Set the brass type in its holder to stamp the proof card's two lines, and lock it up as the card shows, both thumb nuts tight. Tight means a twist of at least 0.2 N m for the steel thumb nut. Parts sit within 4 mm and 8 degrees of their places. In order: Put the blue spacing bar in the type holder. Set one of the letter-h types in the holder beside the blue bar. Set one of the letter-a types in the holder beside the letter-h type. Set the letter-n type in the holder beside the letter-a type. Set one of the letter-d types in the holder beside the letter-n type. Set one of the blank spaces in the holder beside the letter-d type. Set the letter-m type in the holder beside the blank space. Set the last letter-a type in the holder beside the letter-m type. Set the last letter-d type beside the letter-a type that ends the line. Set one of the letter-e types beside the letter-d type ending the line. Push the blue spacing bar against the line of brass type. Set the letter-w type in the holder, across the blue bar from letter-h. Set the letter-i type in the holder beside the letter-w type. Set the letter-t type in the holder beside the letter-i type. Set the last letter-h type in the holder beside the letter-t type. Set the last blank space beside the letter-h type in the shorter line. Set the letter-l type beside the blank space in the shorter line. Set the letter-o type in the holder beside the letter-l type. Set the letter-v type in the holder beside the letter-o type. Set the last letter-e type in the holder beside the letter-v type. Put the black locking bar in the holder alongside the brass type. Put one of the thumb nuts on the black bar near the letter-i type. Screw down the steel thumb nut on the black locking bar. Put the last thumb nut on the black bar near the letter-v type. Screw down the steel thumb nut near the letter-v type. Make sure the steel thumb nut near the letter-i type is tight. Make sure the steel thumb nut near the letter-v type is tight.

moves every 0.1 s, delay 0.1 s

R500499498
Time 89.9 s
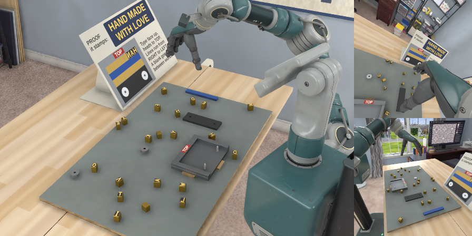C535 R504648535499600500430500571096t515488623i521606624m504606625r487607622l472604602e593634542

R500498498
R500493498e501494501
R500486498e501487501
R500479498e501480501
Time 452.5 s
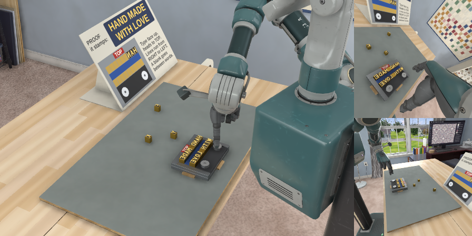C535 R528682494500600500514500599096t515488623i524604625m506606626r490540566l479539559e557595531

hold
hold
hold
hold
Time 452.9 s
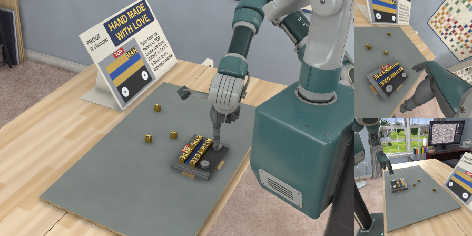C535 R528682494500600500514500599096t515488623i524604625m506606626r490540566l479539559e557595532

hold
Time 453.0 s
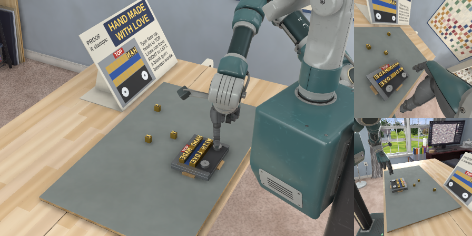C535 R528682494500600500514500599096t515488623i524604625m506606626r490540566l479539559e557595532

hold
hold
hold
hold
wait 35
done
